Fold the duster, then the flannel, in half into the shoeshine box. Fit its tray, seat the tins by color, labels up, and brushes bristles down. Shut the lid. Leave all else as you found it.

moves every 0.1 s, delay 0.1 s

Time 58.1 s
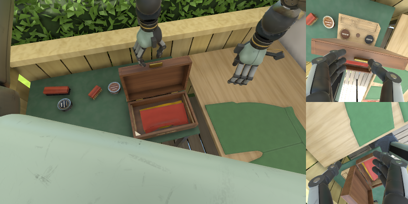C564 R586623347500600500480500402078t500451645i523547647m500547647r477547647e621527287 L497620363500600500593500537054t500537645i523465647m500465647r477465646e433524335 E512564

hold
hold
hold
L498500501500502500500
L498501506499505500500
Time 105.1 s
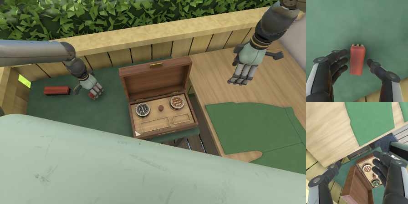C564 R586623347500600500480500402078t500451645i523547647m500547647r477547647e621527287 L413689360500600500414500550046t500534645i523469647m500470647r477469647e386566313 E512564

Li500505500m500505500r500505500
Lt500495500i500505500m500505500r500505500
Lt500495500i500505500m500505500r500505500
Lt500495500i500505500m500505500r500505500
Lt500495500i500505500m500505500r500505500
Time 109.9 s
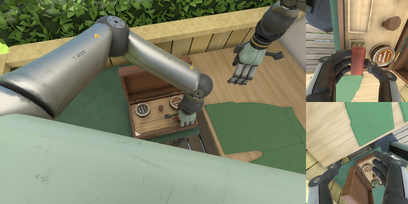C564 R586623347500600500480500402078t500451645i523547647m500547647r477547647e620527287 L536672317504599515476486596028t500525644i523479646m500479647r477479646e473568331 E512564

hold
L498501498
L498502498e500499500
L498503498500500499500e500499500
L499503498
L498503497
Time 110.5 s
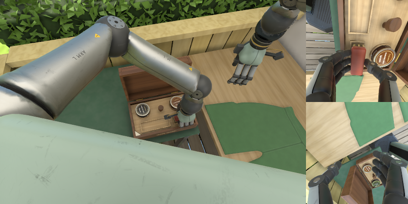C564 R586623347500600500480500402078t500451645i523547647m500547647r477547647e620527287 L536673316504599515476486596028t500525644i523479646m500479647r477479646e473568331 E512564

L497501497
L498502499496500501500
L500503502492500502500
L501504504489500502500
L501505505488500503500
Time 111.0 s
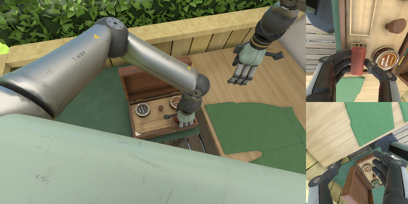C564 R586623347500600500480500402078t500451645i523547647m500547647r477547647e620527288 L535675316504599511476490597028t500525644i523479646m500479647r477479646e472569331 E512564

L500503503493500502500
hold
L499499499
hold
Lt500484495i500509497m500510497r500509497
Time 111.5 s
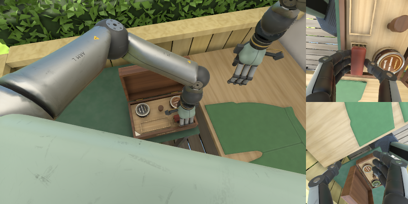C564 R586623347500600500480500402078t500451645i523547647m500547647r477547647e620527287 L536676317500600499476501597028t500525644i523479646m500479647r477479646e472570331 E512564

Lt500495499i500503499m500503499r500503499
L499500500500499500500t500501500i500499500m500499500r500499500
hold
Li500499500m500499500r500499500
L499499499500499500500t500500499i500499500m500499500r500499500
Lt500502500i500497500m500497500r500497500
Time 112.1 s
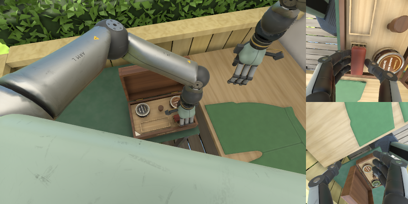C564 R586623347500600500480500402078t500451645i523547647m500547647r477547647e620527287 L536676317500600499475501597032t500527645i523477647m500477647r477478647e472570331 E512564

Lt500507500i500492500m500492500r500492500
L499498499t500511500i500489500m500489500r500489500
L499491499t500512500i500488500m500487500r500487500
L496483499t500513500i500488500m500488500r500488500
L483478499501501500500t500509500i500491500m500491500r500491500
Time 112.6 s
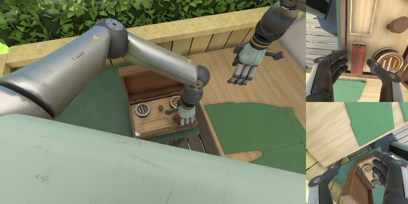C564 R586623347500600500480500402078t500451645i523547647m500547647r477547647e620527287 L536676317500600499475502597047t500534645i523469647m500469647r477469647e472570331 E512564

L469477499502502500500t500505500i500494500r500494500
L455485499501502500500
L446495499500502500500
L442500499e448493508
L443500499500501500500
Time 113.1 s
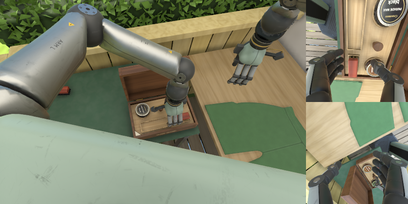C564 R586623347500600500480500402078t500451645i523547647m500547647r477547647e620527287 L518666317500600500477500597067t500543645i523459647m500459647r477458647e455564336 E512564

L444499499
L444499498500501500500
L443500499500502500500
L443500499e444492488
L443500499500501501500e445489485
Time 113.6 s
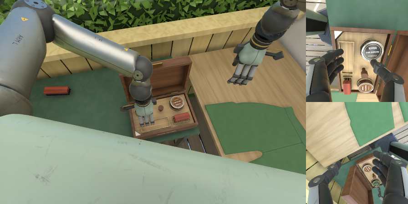C564 R586623347500600500480500402078t500451645i523547647m500547647r477547647e620527287 L487666316501600500480500598067t500543645i523459647m500459647r477458647e425561335 E512564

L444500499500501501500
L443500501
L444500504500501500500
L444501508500502500500
L445502512500502500500
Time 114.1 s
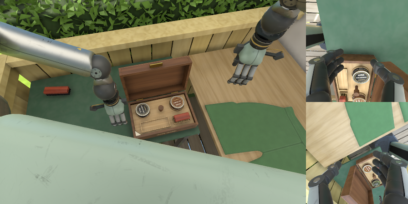C564 R586623347500600500480500402078t500451645i523547647m500547647r477547647e621527287 L457666316501600500481500598067t500543645i523459647m500459647r477458647e394556321 E512564

L447503516500502501500
L449504520
L449504524501502500500
L450504525501502500500
L451504525500502501500
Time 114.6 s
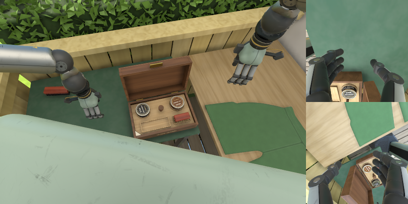C564 R586623348500600500480500402078t500451645i523547647m500547647r477547647e621527288 L431668324501600500484501599067t500543645i523459647m500459647r477458647e373553301 E512564

L450505525500502501500
L452505525500502500500
L451504525501502500500
L451504525501502501500
L452504525500502501500
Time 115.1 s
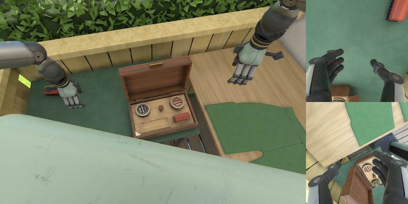C564 R586623348500600500480500402078t500451645i523547647m500547647r477547647e621527288 L404671338501600499488501599067t500543645i523459647m500459647r477458647e368553292 E512564

L452504525500502500500
L451504525501502500500
L451505524501502501500e509502515
L451505525501502501500
L455507524
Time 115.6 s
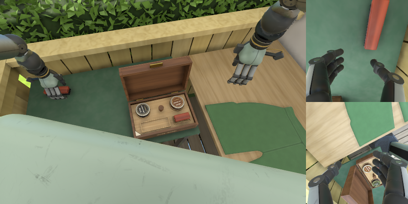C564 R586623347500600500480500402078t500451645i523547647m500547647r477547647e621527288 L374674353501600500492501600067t500543645i523459647m500459647r477458647e370554296 E512564

L459511520500501500500
L470511515
L482509509
L491505503
L498501499501500501500
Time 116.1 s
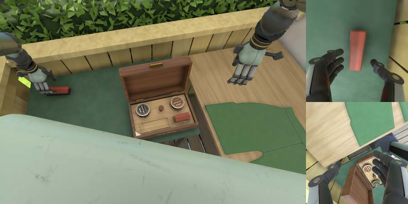C564 R586623347500600500480500402078t500451645i523547647m500547647r477547647e621527287 L355679363501600499494501600067t500543645i523459647m500459647r477458647e380561307 E512564

L500499499
hold
hold
hold
hold
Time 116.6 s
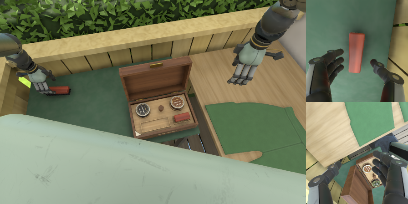C564 R586623347500600500480500402078t500451645i523547647m500547647r477547647e621527287 L355680364501600500494500600067t500543645i523459647m500459647r477458647e380562307 E512564

L501498498
L502498498
L502499498
hold
hold
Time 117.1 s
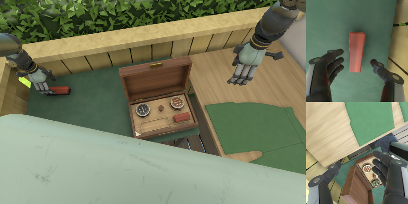C564 R586623347500600500480500402078t500451645i523547647m500547647r477547647e621527287 L355680363501600500494500600067t500543645i523459647m500459647r477458647e379562307 E512564

L502504498t500498500i500502500m500502500r500502500
L503510497t500495500i500505500m500505500r500505500
L504517496500501501500
L504521497t500499500i500501500m500500499r500501500
L503519498t500493499i500503499m500503499r500503499
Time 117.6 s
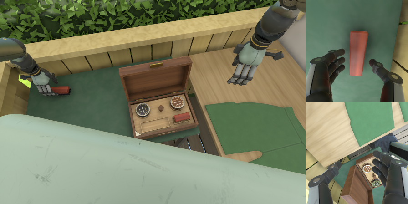C564 R586623347500600500480500402078t500451645i523547647m500547647r477547647e621527288 L356685362500600500495500600060t500540645i523462647m500463647r477462647e381564308 E512564

L501513498500500500500t500499500i500501500m500501500r500502500
L501505499t500495500i500503500m500503500r500503500
L500501499t500500501i500501500m500501500r500501500
hold
Lt500501500
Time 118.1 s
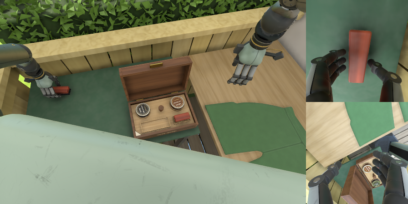C564 R586623347500600500480500402078t500451645i523547647m500547647r477547647e621527287 L356690362500600500495500600055t500537645i523464646m500464646r477464646e384569309 E512564

Lt500498500i500501500m500501500r500502500
Lt500495500i500505500m500505500r500505500
hold
Lt500495500i500505500m500505500r500505500
Lt500495500i500505500m500505500r500505500
Lt500495500i500505500m500505500r500505500
Lt500500499i500505500m500505500r500505500
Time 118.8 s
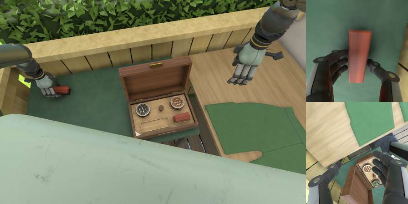C564 R586623347500600500480500402078t500451645i523547647m500547647r477547647e621527287 L356690362500600500495500600045t500532645i523470646m500470646r477470646e383569309 E512564

Lt500501500i500500501m500505500r500505500
Lt500491498i500503499m500503499r500503499
Lt500481495i500507498m500505498r500505498
L501497499t500474492i500511497m500508498r500508498
L501490499t500477493m500510498r500510498
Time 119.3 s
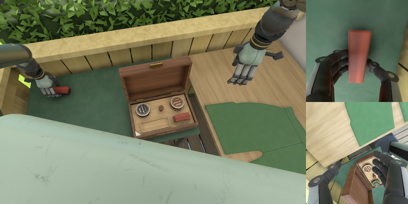C564 R586623347500600500480500402078t500451645i523547647m500547647r477547647e621527287 L356690362500600500495500600039t500530645i523473646m500473646r477473646e384569309 E512564

L500480499i500512497m500512497r500512497
L502466499499500500500
L507457496
L522463488499499500500
L537476479499498500500
